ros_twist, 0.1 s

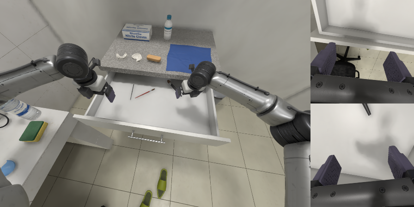R 581 -96 149, 18 10 -98, 35 -93 -3, 94. L 436 291 234, 0 0 -100, 0 -100 0, 94. Camera 226 12 604, 50 9 -86, 18 -98 0

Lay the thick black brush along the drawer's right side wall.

right_twist: {linear: {x: 0.112, y: 0.062, z: -0.134}, angular: {x: 0.08, y: -0.25, z: 0.62}}
right_gripper: {position: 0.094}
left_twist: {linear: {x: 0.000, y: 0.000, z: 0.000}, angular: {x: 0.00, y: 0.00, z: 0.00}}
left_gripper: {position: 0.094}
